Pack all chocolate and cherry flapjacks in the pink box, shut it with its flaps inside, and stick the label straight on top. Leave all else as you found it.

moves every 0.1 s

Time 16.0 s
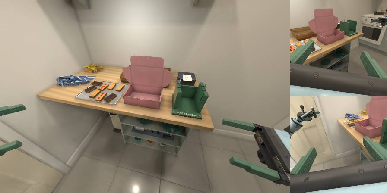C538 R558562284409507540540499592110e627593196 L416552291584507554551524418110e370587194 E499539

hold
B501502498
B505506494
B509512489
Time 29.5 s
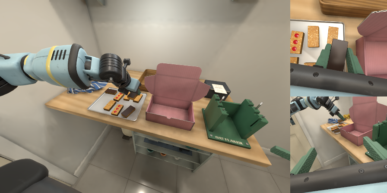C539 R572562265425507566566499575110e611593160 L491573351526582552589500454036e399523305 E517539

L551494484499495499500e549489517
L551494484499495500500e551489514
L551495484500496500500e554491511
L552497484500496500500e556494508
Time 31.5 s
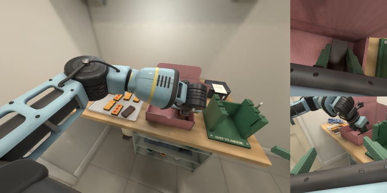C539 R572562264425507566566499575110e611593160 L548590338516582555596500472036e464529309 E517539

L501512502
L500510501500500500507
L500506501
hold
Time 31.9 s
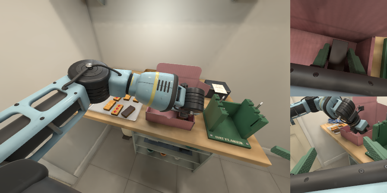C539 R572562264425507566566499575110e611593160 L548594339516582555596500472043e464532310 E517539

hold
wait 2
L500489497e500491499
L498476494500500500507e497482499
L496461492e491477499
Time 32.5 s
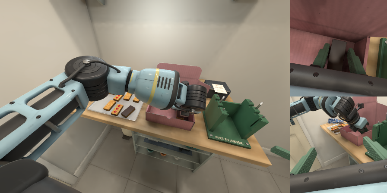C539 R572562264425507566566499575110e611593160 L548589337516582555596500472046e464528309 E517539

L490456490500502500500e485475500
L477460491499506499500e467476504
L463471492499510498500e450482507
L452482495499511498500e439490507
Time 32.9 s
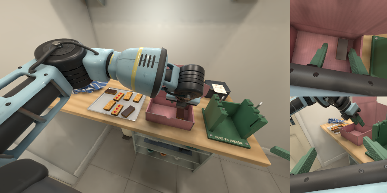C539 R572562265425507566566499575110e611593160 L538573333522582553593498464050e450519311 E517539

L447493496499510499500e436497504
L446500496499509500500e437502500
L445502496499508500500e436503495
L445504497500507500500e438504490
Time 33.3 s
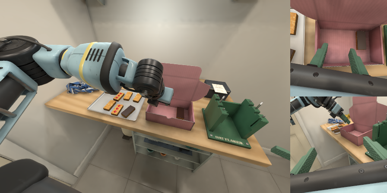C539 R572562264425507566566499575110e611593160 L516571332530582549587497451050e423518311 E517539

L445505498500505500500
L445507499500504501500
L447510500501504501500
L451517503501504502500e450514477
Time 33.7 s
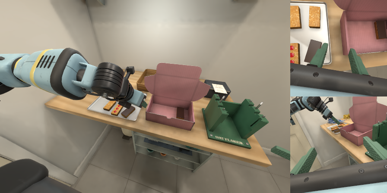C539 R572562264425507566566499575110e611593160 L492574331533582547584498445050e397523304 E517539

L457522507
L469520508501501501500
L481516505501501501500
L491508503
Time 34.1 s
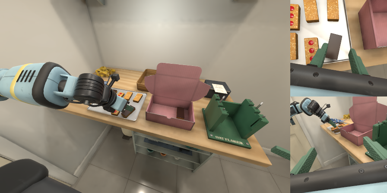C539 R572561264425507566566499575110e611593160 L479582333533582547582500443050e384529296 E517539

hold
hold
hold
L501505504
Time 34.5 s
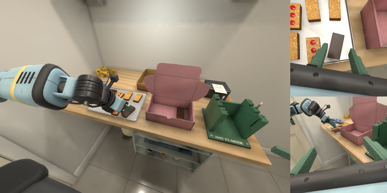C539 R572561264425507566566499575110e611593160 L478583334533582547582500443050e384530296 E517539

L503511507500501500500
L504515509
L504515509500501500500
L504514508
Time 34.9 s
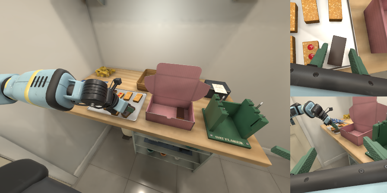C539 R572561264425507566566499575110e611593160 L479589338534582547581500441050e386532298 E517539

L504512507
L504511507
L504509506e505501504
Le503498502
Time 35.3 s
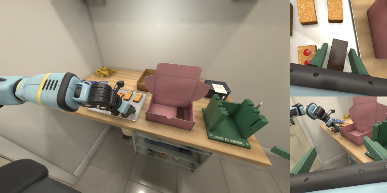C539 R572562264425507566566499575110e611593160 L481594340534582546581500441050e388534300 E517539

L501501501
hold
L500501500500500500484
hold
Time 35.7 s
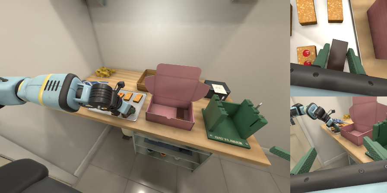C539 R572562265425507566566499575110e611593160 L481594341534582547581500441036e389534300 E517539

hold
hold
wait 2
L500490500
L501480500
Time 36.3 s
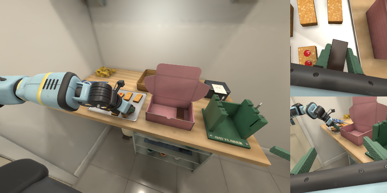C539 R572562265425507566566499575110e611593160 L481591341534582547581500441036e388534300 E517539

L507473499
L515470498
L527470498e521482511
L536471498499499499500e533480515
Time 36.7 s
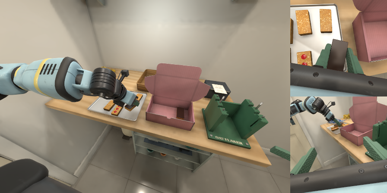C539 R572562264425507566566499575110e611593160 L490579340534582547581500442036e393527302 E517539

L543477498499497499500e539482517
L546483498500495499500e546484517
L548490498500493500500e552487516
L549493499500492500500e555492514
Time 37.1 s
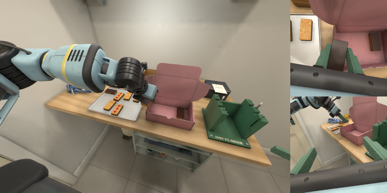C539 R572562264425507566566499575110e611593160 L509572339530582549586499449036e413520309 E517539

L548496499500490500500e557493510
L547499499500489500500e558495506
L543505499500488501500e557498502
L537511498500487501500
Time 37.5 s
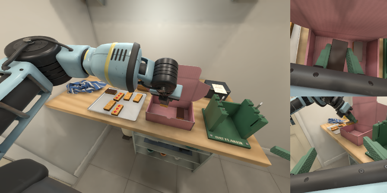C539 R572562264425507566566499575110e611593160 L528573339521582553593500464036e438518312 E517539

L527512498500490501500
L517509498501493500500
L507506499
hold
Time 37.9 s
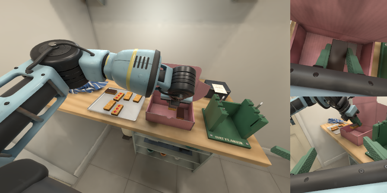C539 R572562264425507566566499575110e611593160 L535576338516582555596500472036e450520311 E517539

hold
hold
L500510503
L500521506
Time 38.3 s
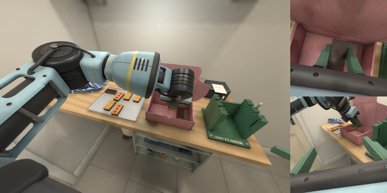C539 R572562264425507566566499575110e611593160 L535579339516582555596500472036e450521312 E517539

L500529507499500500500
L500530507
L500524506500501500500
L500516503
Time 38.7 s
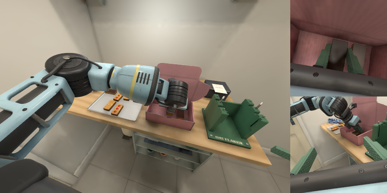C539 R572562264425507566566499575110e611593160 L535590341516582555596500471036e451528313 E517539

L500512502
L500510502500500500507e502502500
L500506501
L500502500
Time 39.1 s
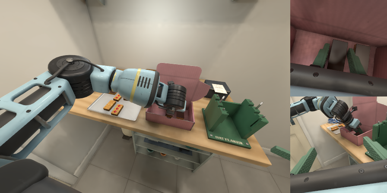C539 R572562264425507566566499575110e611593160 L535594342516582555596500471043e451530313 E517539

hold
hold
hold
L500489498
L499476495
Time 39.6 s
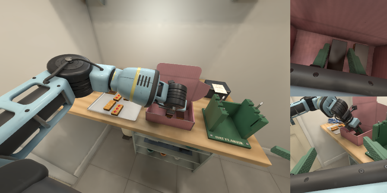C539 R572562264425507566566499575110e611593160 L535591341517582555596500471043e451529313 E517539

L496463492500499500500
L492456490500497500507
L482457493500491499500e487474496
L472464497499486498500e482476496
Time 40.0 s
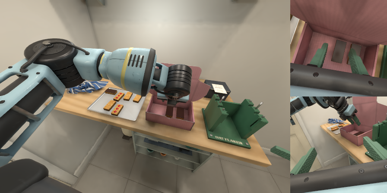C539 R572562265425507566566499575110e611593160 L529574338513582556598499480050e447520312 E517539

L465473501499483498500
L462481504500482498500
L460487507500481498500
L458491509500481499500
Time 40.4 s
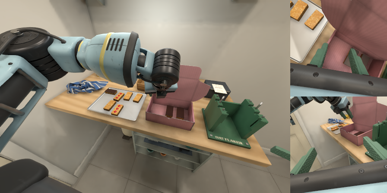C539 R572562264425507566566499575110e611593160 L513566340500582557600495507050e437514311 E517539

L458494512500481500500
L457496515499481500500e478495497
L457499517499481500500
L457501519500481500500
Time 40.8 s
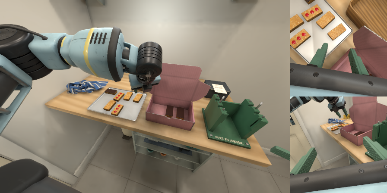C539 R572562264425507566566499575110e611593160 L494564347485582555594495534050e427513310 E517539

L459503521500482500500
L459504523499482501500
L460506524499482501500
L461508525499481501500
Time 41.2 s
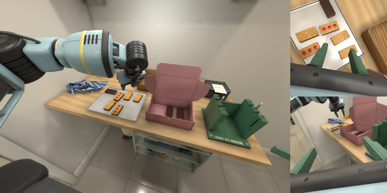C539 R572562264425507566566499575110e611593160 L477566357470583548581496558050e420516310 E517539

L462510526500481501500e493505500
L464511526500482501500
L466511526499482501500
L467514525499481501500
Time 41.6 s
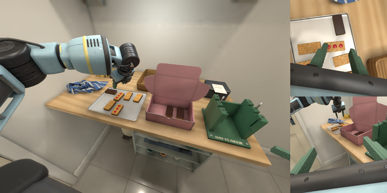C539 R572562265425507566566499575110e611593160 L461571368457583536562497579050e418519310 E517539

L470517524499481501500
L472519523499482502500
L474520521500483502500
L477519518500484501500
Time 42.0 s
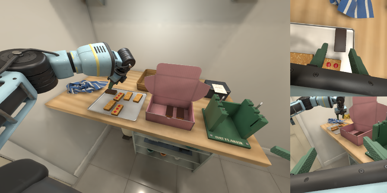C539 R572562264425507566566499575110e611593160 L449579378448582522539499592050e422525313 E517539

L483515514500488501500
L489510509500492501500
L495505504
L499501501500499500500
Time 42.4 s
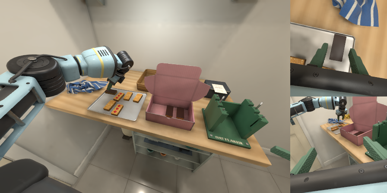C539 R572562264425507566566499575110e611593160 L445583381445582516529500596050e426529314 E517539

hold
L500500500
L499501501
L497508502
L494515502500501500500
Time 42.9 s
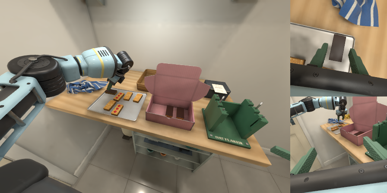C539 R572562265425507566566499575110e611593160 L445584381445582517529500596050e426530314 E517539

L491518503
L491517503
L491516503
L492512503
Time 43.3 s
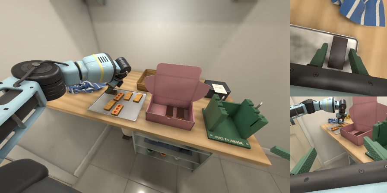C539 R572562264425507566566499575110e611593160 L441592383445582517530500595050e424534314 E517539

L495507501
hold
L500500500
L500499500500500500484
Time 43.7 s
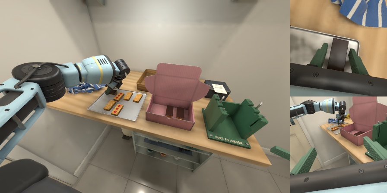C539 R572562264425507566566499575110e611593160 L440594383445582517530500595050e423535314 E517539

hold
L500500500
hold
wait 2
L501490500
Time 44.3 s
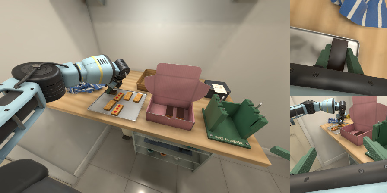C539 R572562264425507566566499575110e611593160 L440593383445582517530500596036e423535314 E517539

L502478499500501500500
L508470495500506500500
L514469490500511500500e489478494
L520469485500515500500e485476492
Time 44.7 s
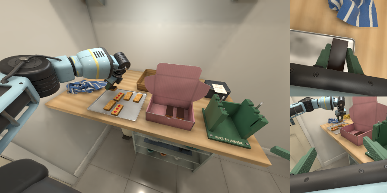C539 R572562264425507566566499575110e611593160 L443582381447582522538500593036e421528313 E517539

L523470482500518500500
L528473481500519500500
L530477480500519500500
L533480479500519500500
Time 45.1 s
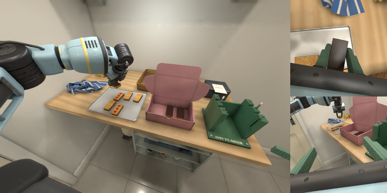C539 R572562264425507566566499575110e611593160 L455571372455582536562500579036e416520310 E517539

L535483478500518499500
L537487478500518499500
L538489478500519500500e506489498
L539492477500519500500e509490499
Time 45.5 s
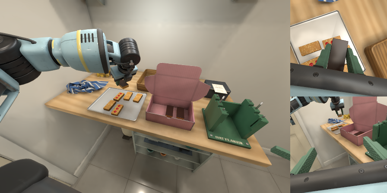C539 R572562264425507566566499575110e611593160 L470565363467582547581499559036e417516309 E517539

L540494477500519500500e511492500
L540496479500519500500
L541497480500519500500
L540500481500519500500
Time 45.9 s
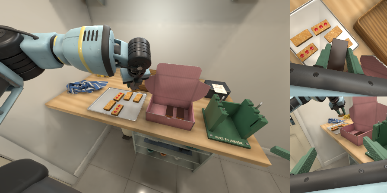C539 R572562265425507566566499575110e611593160 L487563354481581555594499534036e422513309 E517539

L540502482500518500500
L539504483500518499500e516500502
L538506485499519499500e514499501
L536509487500519500500
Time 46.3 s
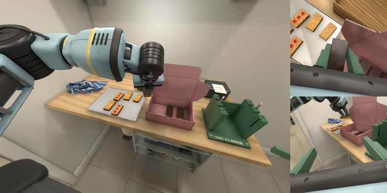C539 R572562264425507566566499575110e611593160 L504564346497582558600499506036e429513310 E517539

L534513490500519500500
L532519492500518500500
L527524494500517500500
L520522495500513500500
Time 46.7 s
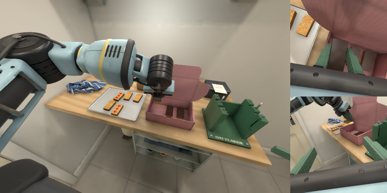C539 R572562264425507566566499575110e611593160 L518572342512582556598500480036e435518312 E517539

L513516497500509500500
L507508499
hold
L500500500
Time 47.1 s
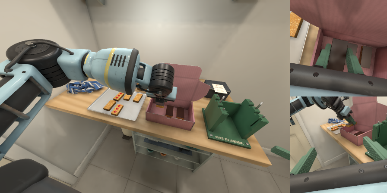C539 R572562264425507566566499575110e611593160 L521576342516582555596500472036e436520313 E517539

hold
L500501500
L500508502
L500516505
L500523507
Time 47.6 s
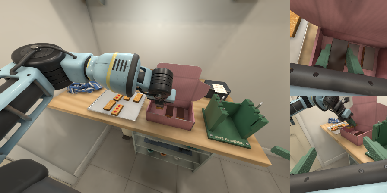C539 R572562264425507566566499575110e611593160 L521581343516582555596500472036e437522313 E517539

L501525507e504510502
L501523506
L500518506
L500514504
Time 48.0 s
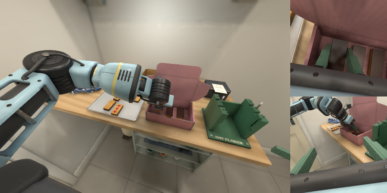C539 R572561264425507566566499575110e611593160 L522590346516582555596500472036e438527314 E517539

L500511502
L501509501
L501508501499500500507
L500505501
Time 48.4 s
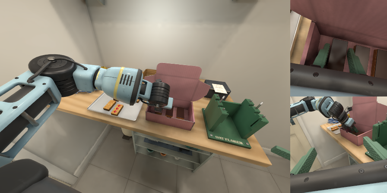C539 R572561264425507566566499575110e611593160 L522594346516582555596500472043e439529314 E517539

L500501500
hold
hold
hold
L499489498
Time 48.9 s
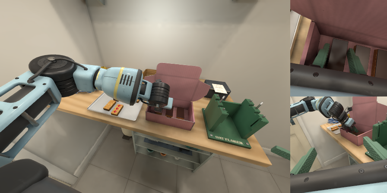C539 R572561264425507566566499575110e611593160 L522594346516582554596500472043e438530314 E517539

L498477495500500500506
L496463491
L491457488e489475495
L478462486501500500500e474476494
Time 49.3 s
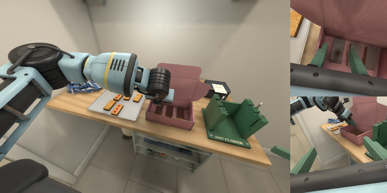C539 R572562264425507566566499575110e611593160 L519578342516582555596500472049e435522313 E517539

L463475486e461483493
L452489487501500500500e452493492
L448497489501500499500e448499489
L446503490502499499500e446503486
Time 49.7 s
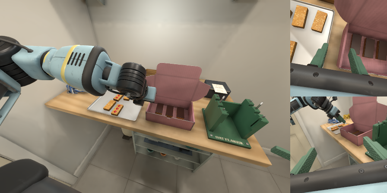C539 R572562264425507566566499575110e611593160 L498573336517581557596499472049e416518309 E517539

L446506491502499500500
L447508494502500500500
L448511497503500500500
L451514500504499500500e451517474
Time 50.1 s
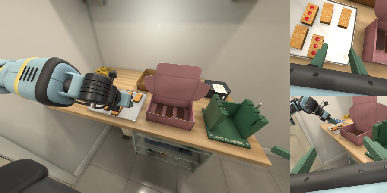C539 R572562264425507566566499575110e611593160 L476577334517578560596500472049e393523301 E517539

L456516503504499499500e459518473
L468515505503500499500e471515478
L480514506502500500500
L491508504
